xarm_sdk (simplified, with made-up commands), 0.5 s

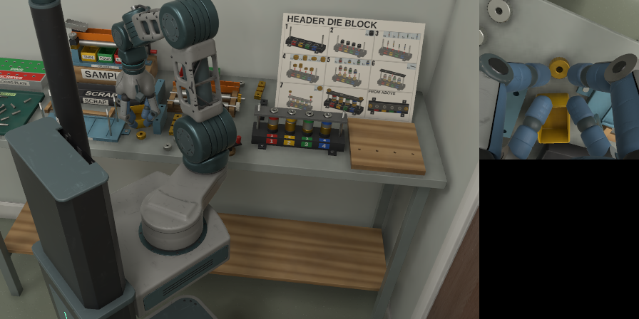R 212 376 72, 0 0 -100, -35 94 0, 30, tips 0 -25 157, 24 0 157, 0 25 157, -24 0 157. Base. Camera -379 -703 963, 51 56 -65, 76 -65 3
arm.set_servo_cartesian([212.2, 376.2, 71.9, 179.8, -0.1, -159.6])
arm.set_gripper_position(161)
arm.move_thumb(0.0, -24.6, 157.0)
arm.move_index(24.4, 0.0, 157.3)
arm.move_middle(0.0, 24.9, 157.3)
arm.move_ring(-24.0, 0.0, 157.1)
base.move(0.0, 0.0, 0.0)

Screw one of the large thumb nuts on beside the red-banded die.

arm.set_servo_cartesian([211.8, 375.8, 26.1, 179.8, -0.1, -159.6])
arm.set_gripper_position(162)
arm.move_thumb(0.0, -24.1, 156.9)
arm.move_index(24.8, 0.0, 157.4)
arm.move_middle(0.0, 24.9, 157.0)
arm.move_ring(-25.0, 0.0, 157.5)
